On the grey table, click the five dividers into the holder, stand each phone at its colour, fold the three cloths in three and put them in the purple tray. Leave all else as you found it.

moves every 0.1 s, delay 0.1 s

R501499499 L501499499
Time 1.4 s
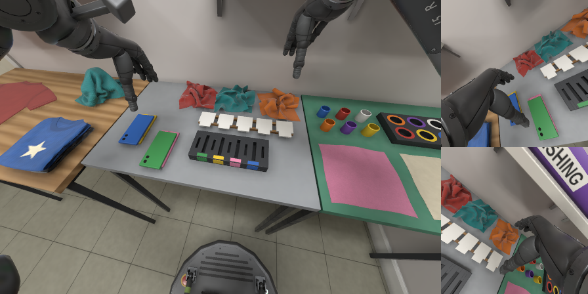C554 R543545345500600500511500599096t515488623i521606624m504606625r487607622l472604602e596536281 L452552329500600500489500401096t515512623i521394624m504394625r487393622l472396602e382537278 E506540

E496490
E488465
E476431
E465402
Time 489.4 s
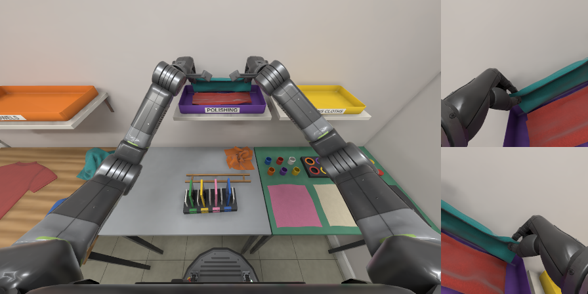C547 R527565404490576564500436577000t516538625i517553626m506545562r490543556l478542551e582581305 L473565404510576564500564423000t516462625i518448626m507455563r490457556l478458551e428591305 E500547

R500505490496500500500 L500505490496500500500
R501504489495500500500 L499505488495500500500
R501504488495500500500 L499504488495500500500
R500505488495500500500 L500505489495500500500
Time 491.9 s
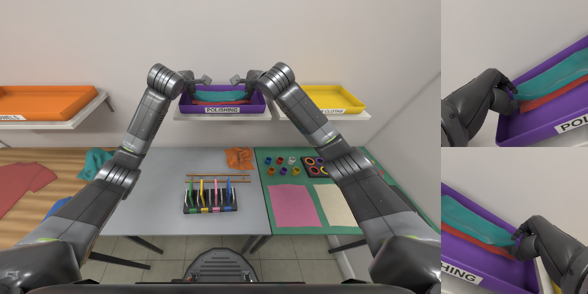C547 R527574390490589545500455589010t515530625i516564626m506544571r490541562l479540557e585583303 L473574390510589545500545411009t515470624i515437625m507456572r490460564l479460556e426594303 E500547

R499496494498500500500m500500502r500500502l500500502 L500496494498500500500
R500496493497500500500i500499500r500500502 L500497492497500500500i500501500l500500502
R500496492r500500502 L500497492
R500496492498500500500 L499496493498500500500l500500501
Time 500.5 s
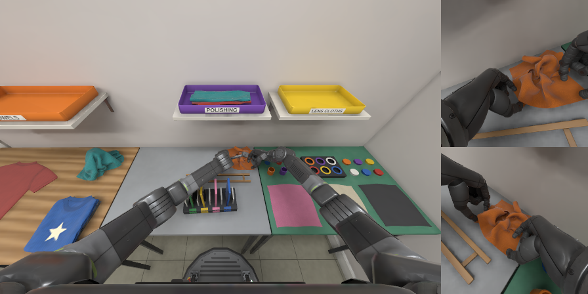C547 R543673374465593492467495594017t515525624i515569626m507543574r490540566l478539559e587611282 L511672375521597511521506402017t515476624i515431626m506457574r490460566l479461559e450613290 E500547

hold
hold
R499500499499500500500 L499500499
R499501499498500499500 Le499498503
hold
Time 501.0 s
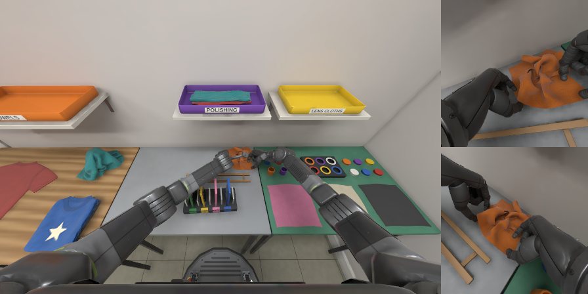C547 R544673375465593492467496594017t515525624i515569626m507543574r490540566l478539559e587611283 L511673376521597511521507402017t515476624i515431626m506457574r490460566l479461559e451612291 E500547

L499500499
Rt499499501
R499500499
Rt499502500i500497500 L499500499501500500500t500497500i500504500
Rt499506500i500494500 Lt500495500i500506500
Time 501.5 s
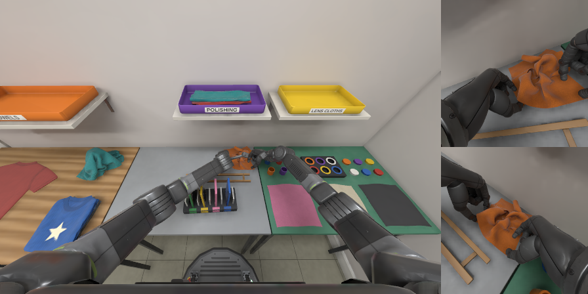C547 R544673375466593491467498594016t516525625i515569626m507543574r490540566l478539559e586610284 L511673376521597511521507402016t515475624i515431626m506457574r490460566l479461559e450612292 E500547

Li500507499e499497503
Rt499506500i500494500 Lt500496500
Rt499503499i500497499 Lt500496500i500503500
Rt499508498i501492498m500500499r500500499l501500499 Lt500499499i500503499
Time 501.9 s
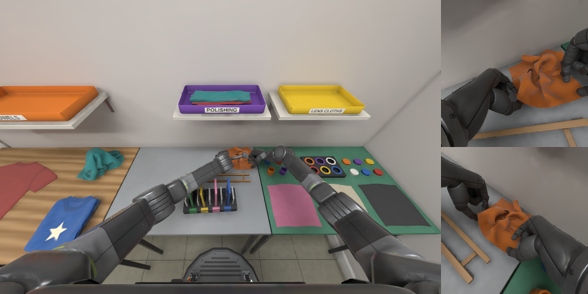C547 R544673375466593490467498594008t516530625i515562626m507543574r490540566l478539559e586610284 L511673376521597511521507402007t516469624i516438625m506457574r490460566l479461559e450611293 E500547

Rt500510497i502491497m500500497r500500497l501500497 Lt500494498i501508498m501500498r500500498l500500498
Lt500493498i501509497m501500497r500500497l501500497
Rm500500497r500500497 Lm500500497
Rt499499501i499501501m500500497r500500497l500500498 Lm500500497r500500497l501499497
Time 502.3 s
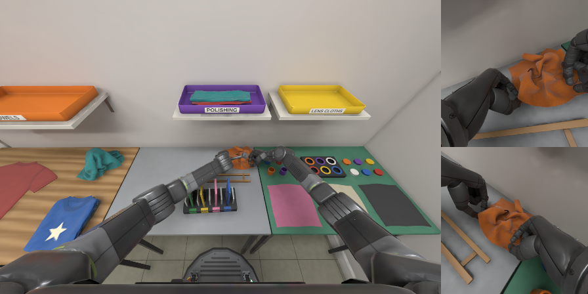C547 R544674374466593490467498594000t516538622i517554623m507543571r490540563l479539557e586610283 L511674376521597511521507402000t516464622i517446623m507457571r490460564l479461557e450611292 E500547

R499499499t499497501i499503501m500500497l500500498 Li500501500m500500497r500500497e499497504
Rm500500497r500501498l500501498 Lm500500497l500500498
Rt500499501i500500501m500501498 L499499500i500501500m500500497r500500497l500500498
Rm500501500 Lt500498500m500500497l500500498
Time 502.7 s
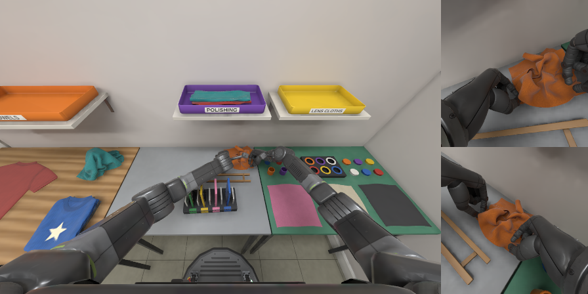C547 R544674375466593491467497594000t516537623i516556624m507543568r490541560l479540554e586610283 L511673376521597512521507402000t516463622i517447623m506457568r490460561l479460555e449610293 E500547

Rl500500501 Lt500499500m500500497r500499497l500499498
Rt499500500r499500501 Lt500500501i500499501m500499498
Rm500499501 Lt500502501m500499500r500498500
Rt499499500m500499502r500500502l500499501 Li499498501m500500502l500500501
Ri500501500r500500502l501499502 Lm500500503r500500503l500501502
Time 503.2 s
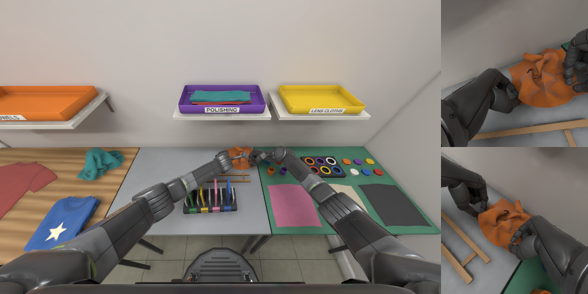C547 R544674375466593491467497594000t516538623i516555625m507544568r490541561l478540555e586610283 L511673376521597512521507402000t516463623i517446624m507456565r490459558l479459552e449610293 E500547

Rt499498501m500500502 Lm500500503l500501503
Rm500500502r500500502 Lt499502501i500499501m500500503r500501503l501501503
Rt499502500i500497499l500500501 Lt499498500i500503500m500500503
Rt500506498i501492498m500500499r500500499l500501499 Lt500494498i501508498m499500500r499500500l501500500
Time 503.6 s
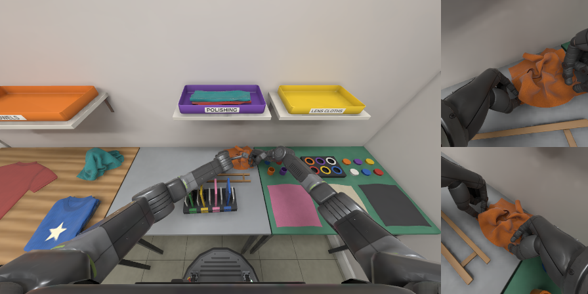C547 R544674375466593491467497594000t516538624i516556625m507543571r490541563l479539557e586610283 L511673376521597512521507402000t516464624i516444625m507456569r490459561l479460556e449610293 E500547

Rt500508497i501491497m500500497r500500497l500500498 Lt501491497i502510496m500500497r499499497l500499498
Rt500508497l501501498 Lt501491497i502508497
Ri501493497m500500497r500500497l501501498 Lm500500497l500499498
R499500499m500500497r500500497l500501498 Li501508497m500500497r500499497l500499498
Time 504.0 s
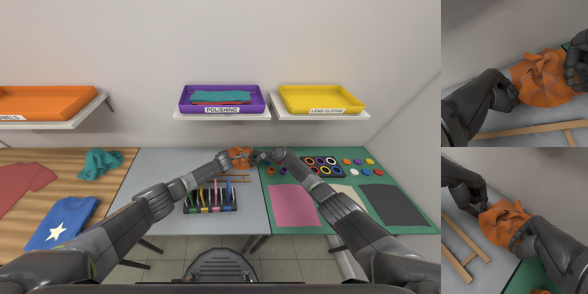C547 R544674375466593491467497594000t516539623i517553624m507543568r490541561l479540555e586610283 L511673376521597512521507402000t516462623i517447624m507456567r490459559l479459554e449610293 E500547

Rm500500497l500500498 Lm500500497l500499498
Rm500500497r500501497l500500498 Ll500499498
Rl500501498 L499500499m500499498r500499499
Rm500501498 Lr500499499
Rr499501499l500501499
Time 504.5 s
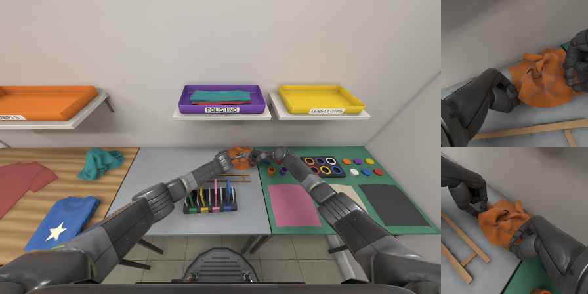C547 R544674375466593491467497594000t516539623i517553624m507544564r490542557l478542552e586610284 L511673376521597512521507402000t516462623i517447624m506455563r490457556l478458551e449610293 E500547

R499499499 L499498499
R499496499r500501499 L499496499
R499493499 L499493499
R499491499t500504499i500497499 L498491499
R499491499t500502500i500499500r500500501 L497491499
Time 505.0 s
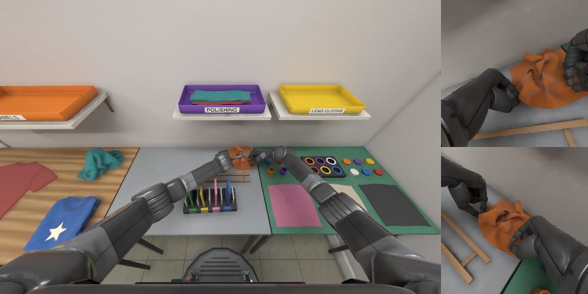C547 R543672374466593491467498594000t516539623i517552624m507545563r490543556l478542551e587610283 L511672375521597511521507402000t516462623i517447624m506455563r490457556l478458551e448610293 E500547

R499490499m500500502r500500502l501499501 L498490499
R499489499r500499502l501499502 L498490499
R500489499m500500503r500499502 L498489499
R499491499 L498492499
